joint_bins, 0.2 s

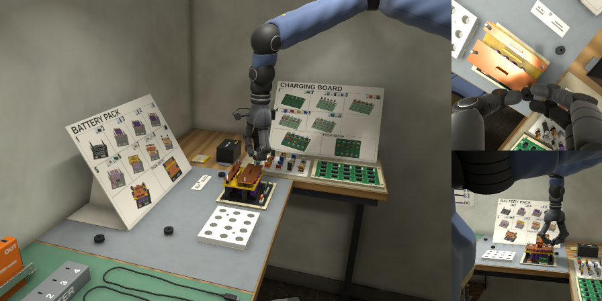R joints 120 57 -132 115 -69 7 -158, 668 -420 903, 1 0 -100, 52 -86 1, 12, tips 0 -19 158, 15 16 160, -15 15 160. Torso joints 664. Base. Camera 459 615 1320, 27 -90 -35, -96 -30 1

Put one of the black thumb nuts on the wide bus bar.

127 126 129 127 129 128 129 0 128 128 128 128 127 127 128 128 128 128 128 128 128
